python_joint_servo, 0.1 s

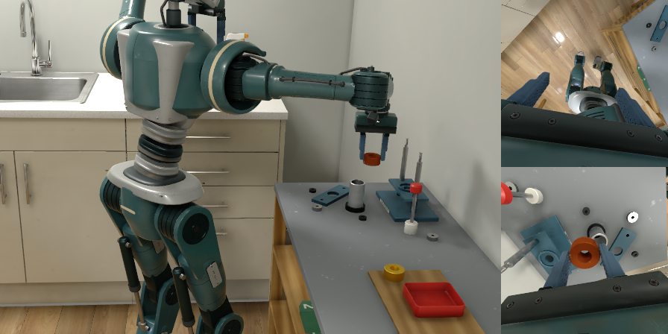R joints 97 69 -106 102 -90 80 -8, 439 -375 998, 0 -1 -100, -64 77 -1, 47. L joints 131 41 -82 123 -45 100 -92, 260 126 1270, 0 0 -100, 0 -100 0, 110. Torso joints 472. Base. Camera -1093 -1340 1626, 68 64 -36, 69 -72 4
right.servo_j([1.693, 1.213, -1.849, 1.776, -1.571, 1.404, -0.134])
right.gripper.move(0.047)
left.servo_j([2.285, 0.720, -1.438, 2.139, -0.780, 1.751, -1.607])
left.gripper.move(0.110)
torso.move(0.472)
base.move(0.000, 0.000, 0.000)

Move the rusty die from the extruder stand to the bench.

right.servo_j([1.632, 1.267, -1.876, 1.923, -1.642, 1.337, -0.029])
right.gripper.move(0.038)
left.servo_j([2.286, 0.720, -1.437, 2.139, -0.780, 1.751, -1.607])
